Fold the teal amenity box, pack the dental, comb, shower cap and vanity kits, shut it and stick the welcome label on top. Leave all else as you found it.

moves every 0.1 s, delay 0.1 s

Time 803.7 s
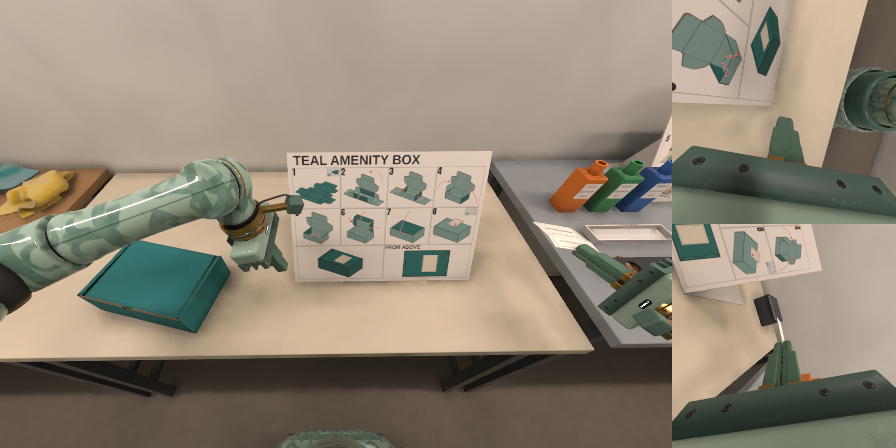C549 R614596322469515594504402517000e610590200 L474610319526597500501500400000e395566286 E500549

B486547500
B485550500
B484552500
B483554500
B483555500
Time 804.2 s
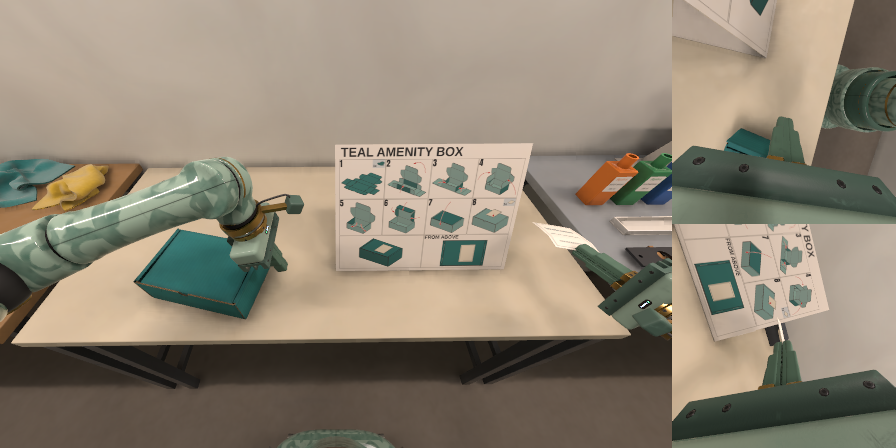C549 R614596322469515594504402517000e611590201 L474610319526597500501500400000e395566286 E500549

B483554500
B483553500
B484551500
B486548500
B487544500
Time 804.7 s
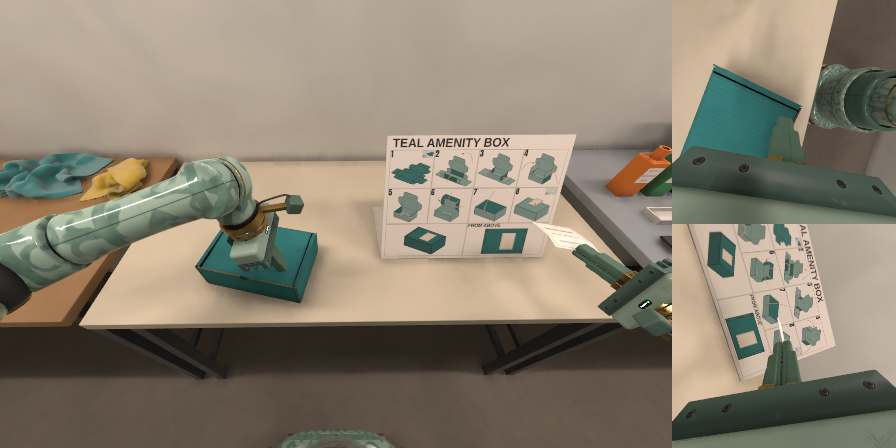C549 R614596322469515594504402517000e611590201 L474610319526597500500500400000e395566287 E500549

B488539500
B489534500
B491528500
B493522500
B496515500
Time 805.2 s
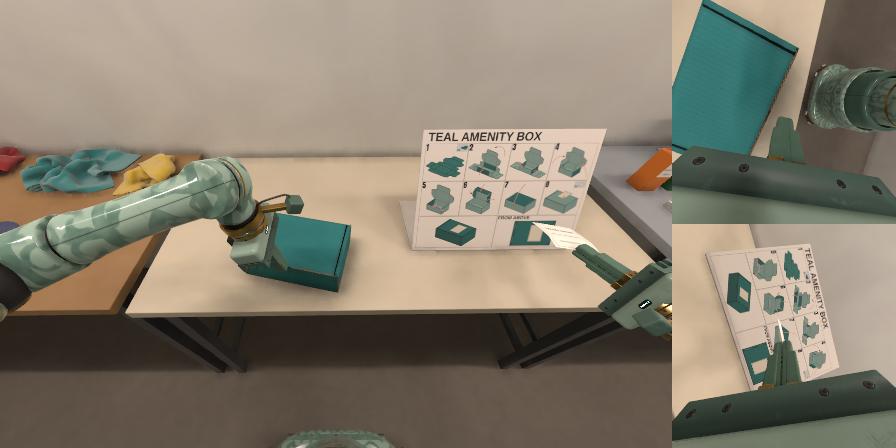C549 R614596322469515594504402517000e611590201 L474610319526596500500500400000e396566287 E500549

B498508500
hold
hold
hold
hold
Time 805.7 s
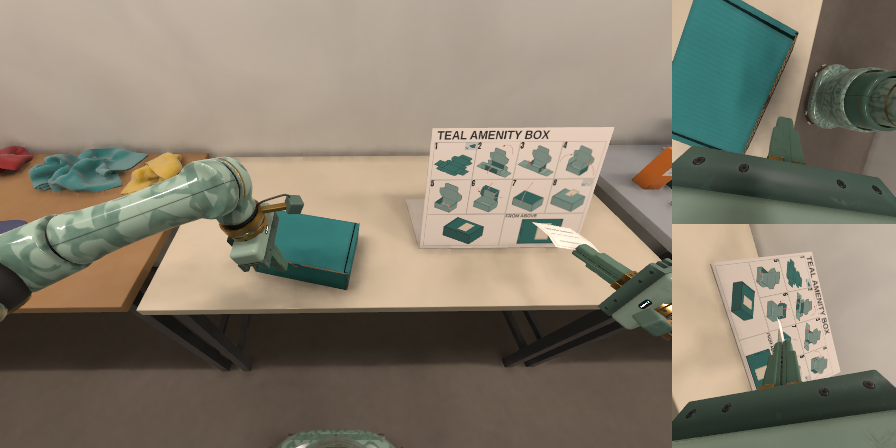C549 R614596322469515594504402517000e611590201 L474610319526597500501500400000e395566286 E500549

hold
Re506493498
Re511487497
R490500501 L498498509500502500500
R465502504 L493494532500505500500
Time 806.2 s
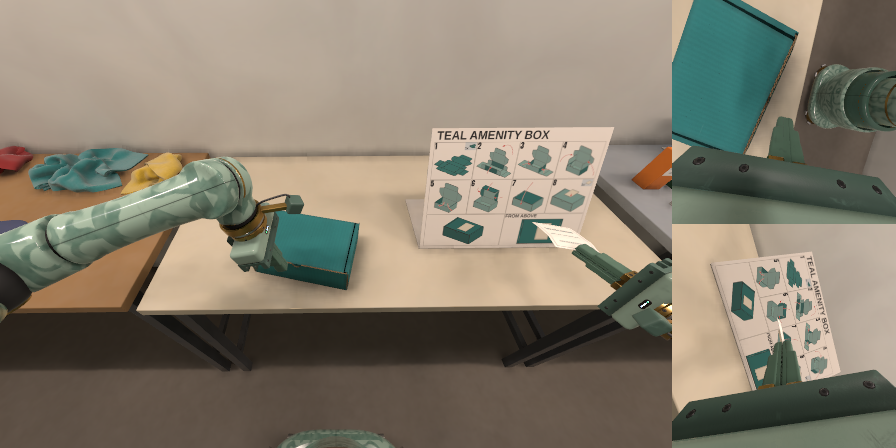C549 R614596322469515594504402517000e613587200 L474610319526597500500500400000e395566286 E500549

R448504507e512487500 L490491547500507500500
R454503507e525475506 L491493542500507500500
R464502505 L493494533501506500500
R466500504e549441534 L494494529501505500500
R463500504e541447547 L493494530501504500500
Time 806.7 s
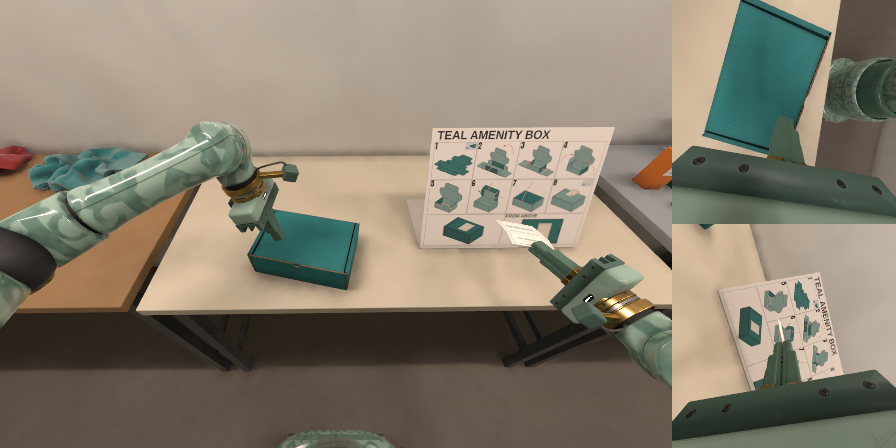C549 R594597325470515594504402517000e624576203 L470607337526596497489499401000e401563292 E500549

R457504505500500501500e524471551 L492493539501506500500
R452504506500500500500e507502542 L491491546501507500500
R460502505e497517526 L493493535501505500500
R473501503e494517514
R480500501e497508514 L499499502
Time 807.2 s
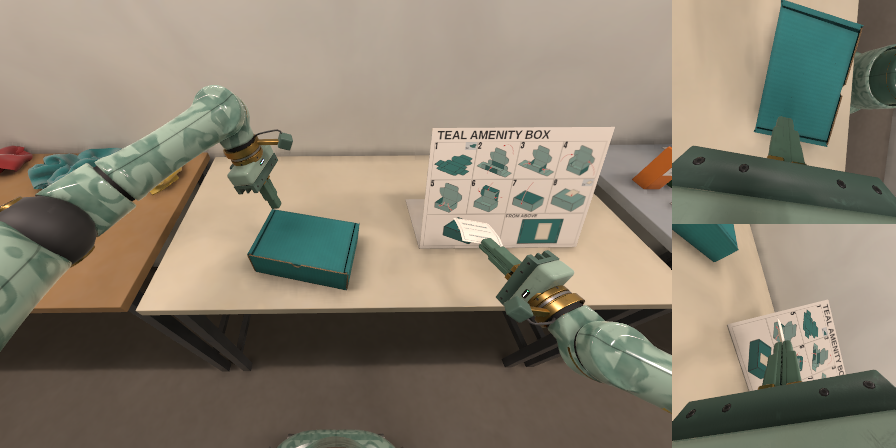C549 R572599327470515594503401517000e634566224 L466603356526596494479499402000e412558299 E500549

R482500501500499501500e500501520
R483500502e503494526
R483500503e503491531
R482500502e501491533
R483501501e500488535
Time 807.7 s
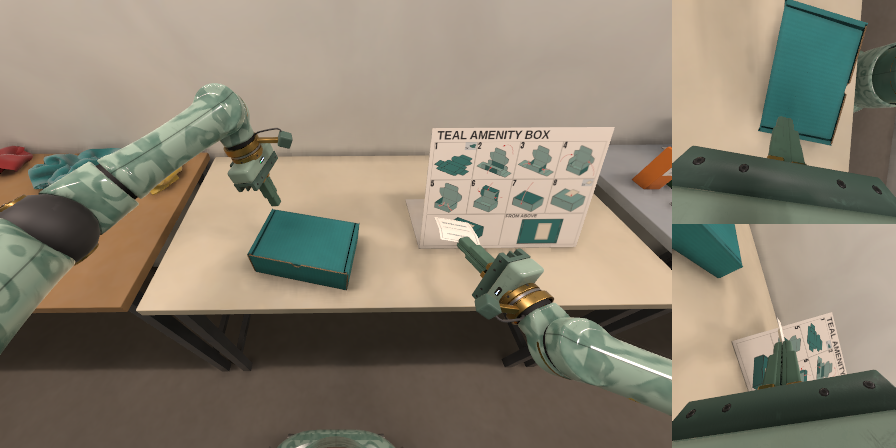C549 R562599328469515594504401517000e634566236 L465603357526597495479500402000e413558299 E500549

R483501501e497488537
R483502501e495487538
R482502501499499500500e492486541
R482501501e490484543
R483501501e486484543
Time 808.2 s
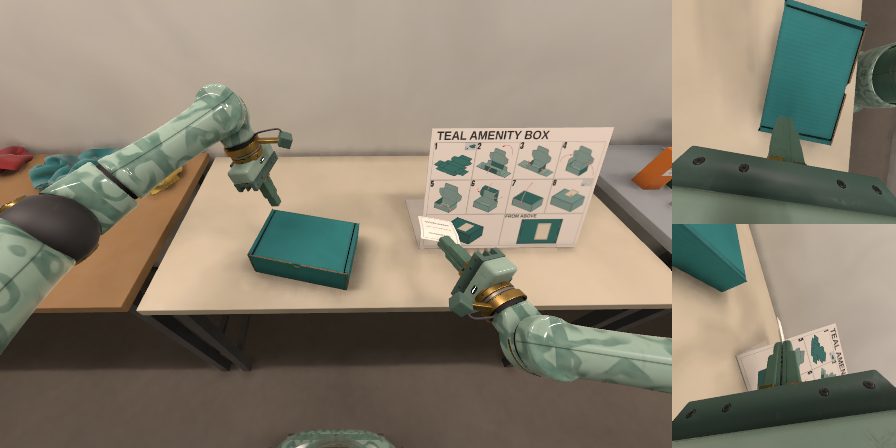C549 R554600329469514594504401516000e632560256 L465603358526597495479500402000e413558300 E500549

R483502501e482484542
R483502501e479485541
R483501501e476486539
R475502503e461482552
R461503504499500499500e433476568
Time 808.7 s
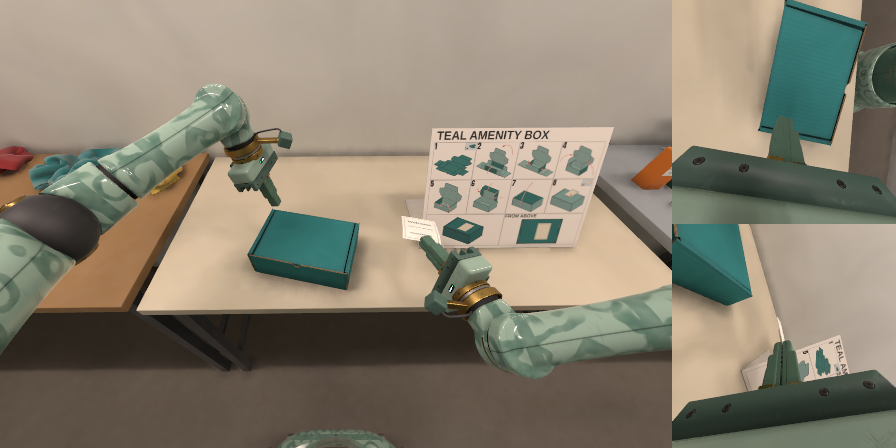C549 R545600330469514594504401517000e622552278 L465603357526597495479500402000e413558300 E500549

R449503505e414477567
R441503506e408485551
R436504506e413495533
R433504505e422500520
R433504505e433506509
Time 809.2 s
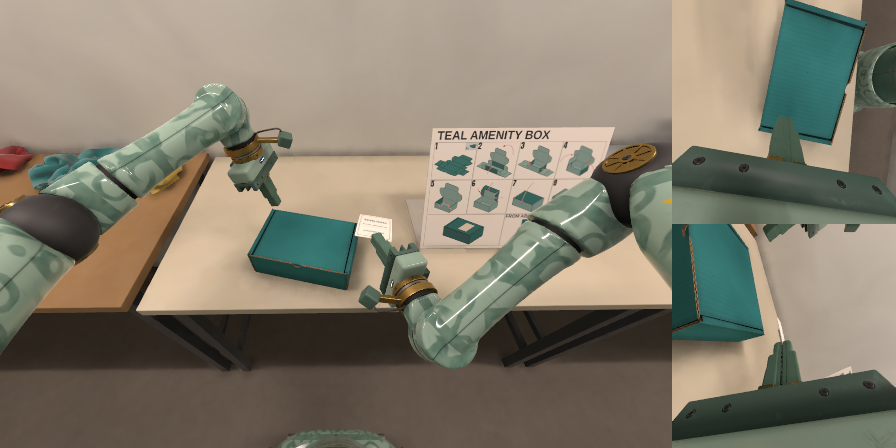C549 R519602334469514594504401516000e581543306 L465603357526597495479500402000e413558299 E500549

R434504506e442509502
R439504505e451511498
R461502502499500500500
R486501499
R499500499
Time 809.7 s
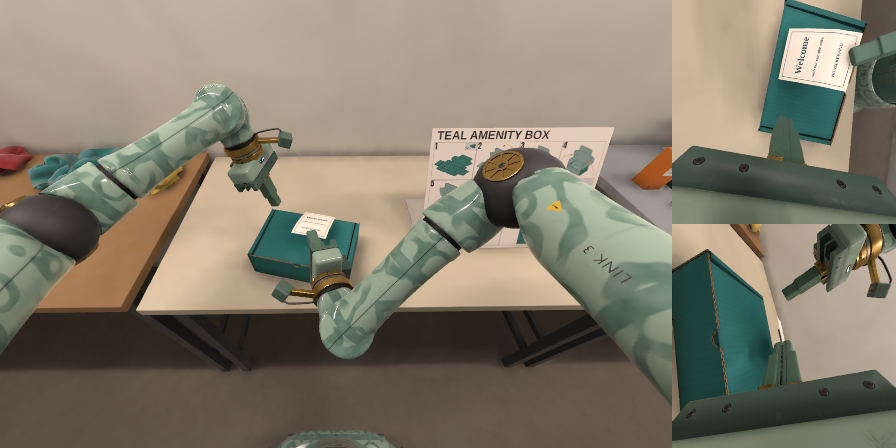C549 R488603337470514594504401516000e553547307 L466603357526597495479500402000e413558299 E500549

hold
hold
R500513498494500502500 L522501495
R501526496489499503500 L545503491
R502527496488499503500 L555504489
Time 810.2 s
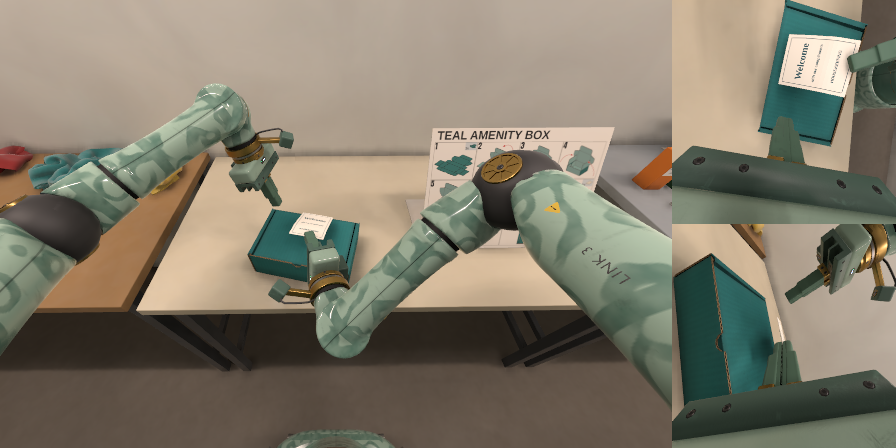C549 R487605337469517594504402520000e554549307 L469604357526596495479500402000e415558300 E500549

R501520496490499502500 L551507490
R499511497494500501500 L537521491
R499504499498500500500 L523535494
R499500500 L511534497500499500500
L503525499
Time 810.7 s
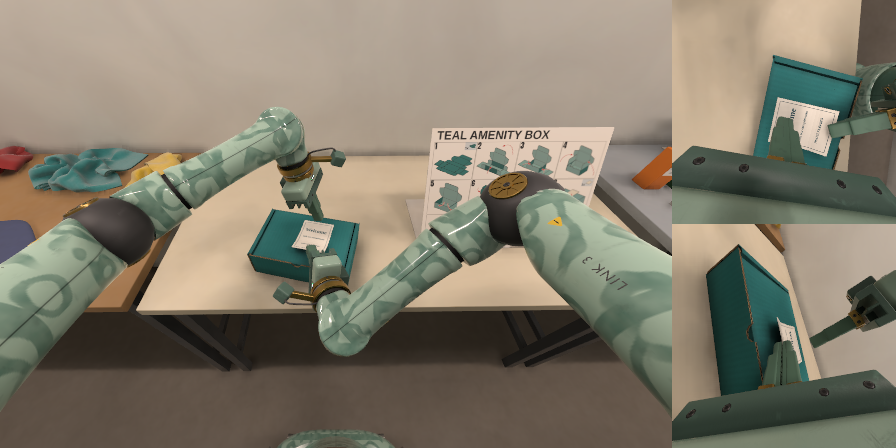C549 R487615335468530590507406533000e558554307 L491613352525597495479500402000e428563302 E500549

R500499499 L500513499
hold
hold
hold
R500498499500500500510
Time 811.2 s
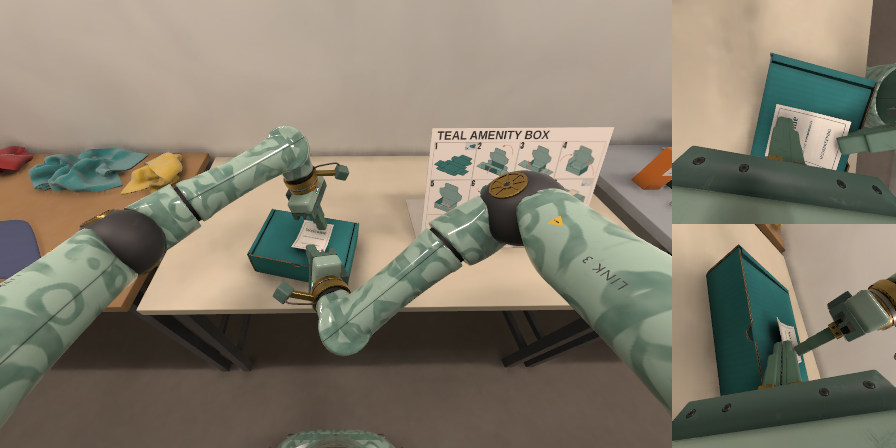C549 R487615335468530590507406533000e558554307 L492618352525597495480500402000e430566301 E500549

R500496499500500500512
R500496499
R501497498
R505497485
R513493473500498499509e500489502 L500503500
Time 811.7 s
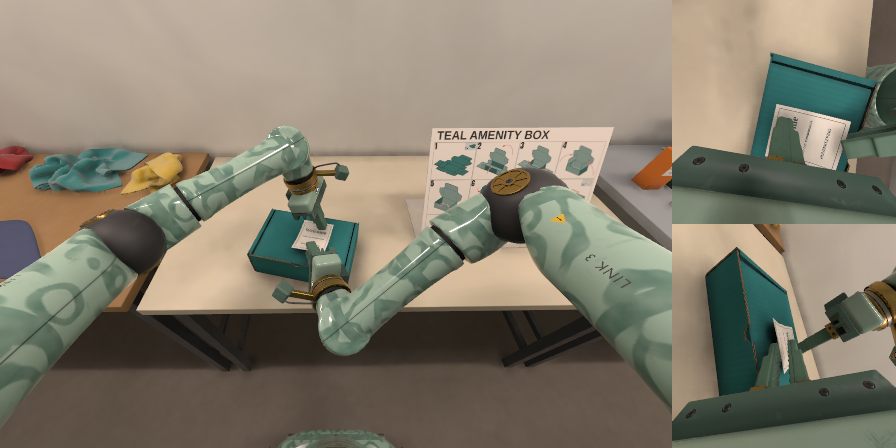C549 R487613335468530590507406533012e558553307 L492618352525597495480500402000e430566301 E500549

R532486476499489495500e527472504 L499498499
R550479488498480490509e563454501 L499493496
R559476501498477489500e582444490 L497493484
R560477509498479490510e589446474 L494498469
R558479512498481491500e597463455 L491501461
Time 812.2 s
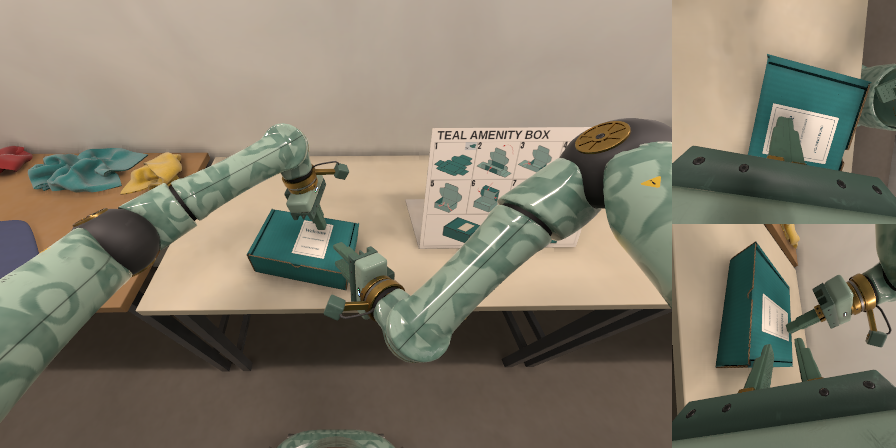C549 R506605326452536580488407535030e579535306 L492616349525597495480500402000e426566300 E500549

R556480512497483492500e594480440 L491502463
R538487507498489495500e559491455 L495508476
R515495502 L498513491
L498512499
L498507500
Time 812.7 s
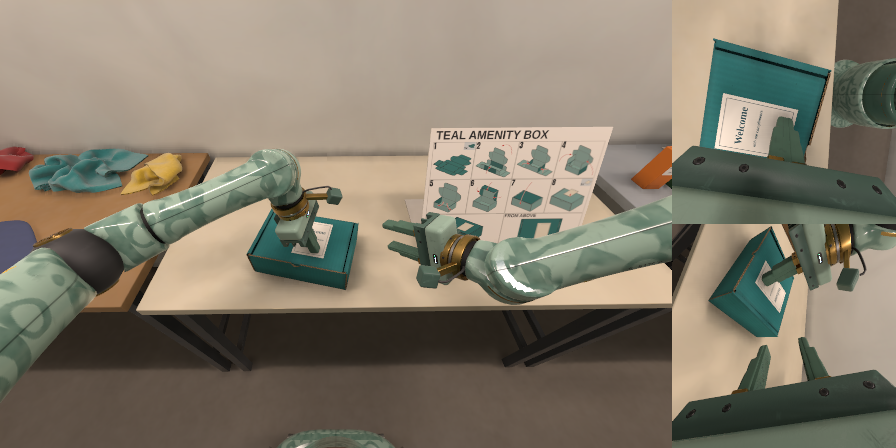C549 R528597331439545565469411533040e614524287 L489619336526597496480501402000e416570296 E500549

L498501500
L498495502
L502493514
L506494527
L506503523
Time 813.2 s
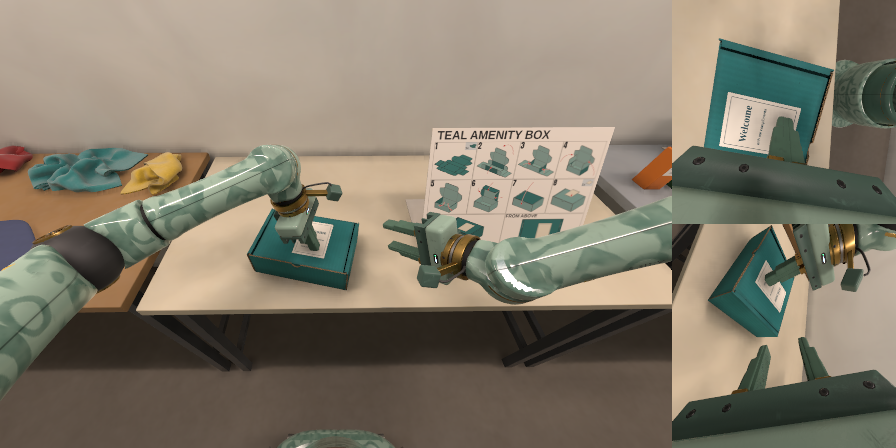C549 R528597331439545565469411533040e615524287 L489617338526597495480500402000e418569297 E500549

L502511510
R500500499500499500500 L499510501
hold
R500500501 L499501499
L499495501
